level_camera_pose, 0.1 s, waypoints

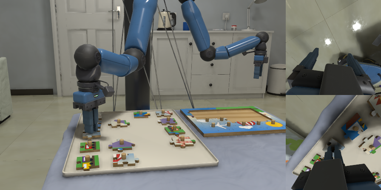R -163 291 754, 0 100 0, 49 0 87, 11. L 700 249 1533, 0 100 0, -53 0 -85, 94. Base. Camera 322, 0 24 97, 100 0 0
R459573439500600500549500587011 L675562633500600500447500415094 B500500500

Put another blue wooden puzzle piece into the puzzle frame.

R465567440500600500505500600001
